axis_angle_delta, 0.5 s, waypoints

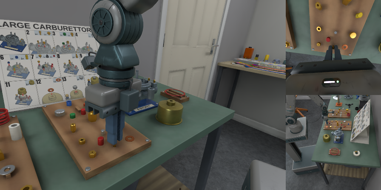R 432 0 26, 0 0 -100, -5 -100 0, 7. Camera 236 237 243, 46 -81 -36, -85 -52 7

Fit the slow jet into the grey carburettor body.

position: 2.3 -6.0 6.4; rotation: 0.00 -0.01 -1.00 13.0; gripper: 0.8
